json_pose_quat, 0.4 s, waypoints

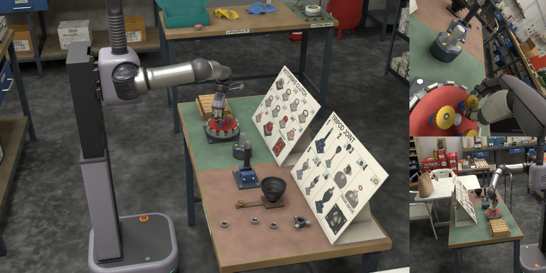R 456 -7 93, 1 0 -100, -52 -86 0, 23, tips 13 22 105, 20 57 105, 5 57 106, -8 34 55. Base. Camera 97 -1825 1123, 13 85 -52, 99 -17 -2
{"arm": {"position": [0.456, -0.007, 0.093], "rotation": [0.001, 0.964, -0.267, 0.003], "gripper": 0.023, "thumb": [0.013, 0.022, 0.105], "index": [0.020, 0.057, 0.105], "middle": [0.005, 0.057, 0.106], "ring": [-0.008, 0.034, 0.055]}, "base": [0.000, 0.000, 0.000]}

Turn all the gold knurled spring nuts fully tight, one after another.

{"arm": {"position": [0.457, -0.007, 0.094], "rotation": [0.002, 0.871, -0.491, 0.002], "gripper": 0.004, "thumb": [0.014, 0.036, 0.101], "index": [0.019, 0.050, 0.104], "middle": [0.005, 0.049, 0.103], "ring": [-0.008, 0.034, 0.053]}}
